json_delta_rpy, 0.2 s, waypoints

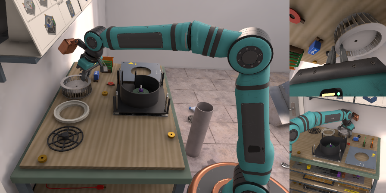R 844 -260 61, 37 -17 -91, 40 92 -1, 12. Camera 528 585 560, 3 -83 -56, -99 -8 7

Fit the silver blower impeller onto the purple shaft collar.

{"arm": {"position": {"x": -19.0, "y": -4.6, "z": 15.2}, "rotation": {"roll": 0.8, "pitch": -6.3, "yaw": 0.5}, "grip": 0.06}}
